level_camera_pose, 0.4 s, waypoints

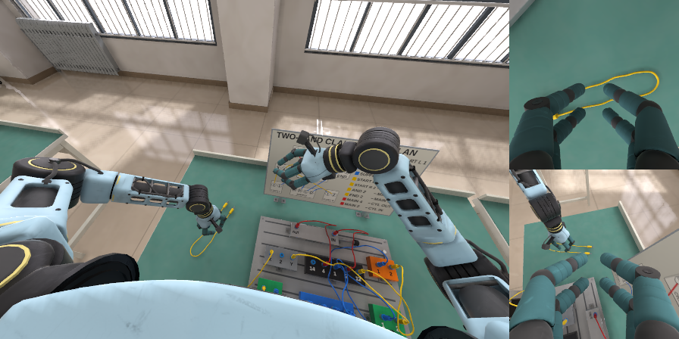R 82 386 278, -63 71 30, 43 0 90, 15, tips 19 -15 131, 19 15 131, -19 15 131, -19 -15 131. L -166 700 227, 6 100 -6, -76 0 -66, 22, tips 19 19 131, 19 -19 131, -19 -19 131, -19 19 131. Base. Camera 779, 0 81 59, 100 0 0
R520596320437571530543500590015t500500500i500500500m500500500r500500500 L459675307506600494424500434022t500500500i500500500m500500500r500500500 B500500500

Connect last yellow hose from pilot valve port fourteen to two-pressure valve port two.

R520596320436571530543500590015i500501500m500501500r500499500 L468676322501600497400501499021m500499500
